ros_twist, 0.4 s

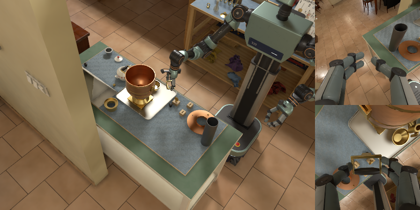R 563 -376 251, 8 -6 -100, -64 -77 -1, 62, tips 0 -42 145, 12 37 146, -12 37 147. L 511 264 377, 72 -26 -65, -52 -82 -24, 15, tips 0 17 146, 12 -16 147, -12 -15 147. Base. Camera 1608 329 1664, -48 -37 -80, -64 76 4

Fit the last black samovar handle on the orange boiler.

right_twist: {linear: {x: 0.147, y: -0.057, z: 0.091}, angular: {x: 0.01, y: 0.02, z: -1.16}}
right_gripper: {position: 0.047}
right_thumb: {thumb_x: 0.000, thumb_y: 0.000, thumb_z: 0.000}
right_index: {index_x: 0.000, index_y: 0.000, index_z: 0.000}
right_middle: {middle_x: 0.000, middle_y: 0.000, middle_z: 0.000}
left_twist: {linear: {x: 0.001, y: 0.000, z: 0.000}, angular: {x: 0.00, y: 0.00, z: 0.00}}
left_gripper: {position: 0.015}
left_thumb: {thumb_x: 0.000, thumb_y: 0.000, thumb_z: 0.000}
left_index: {index_x: 0.000, index_y: 0.000, index_z: 0.000}
left_middle: {middle_x: 0.000, middle_y: 0.000, middle_z: 0.000}
cmd_vel: {linear: {x: 0.000, y: 0.000}, angular: {z: 0.000}}
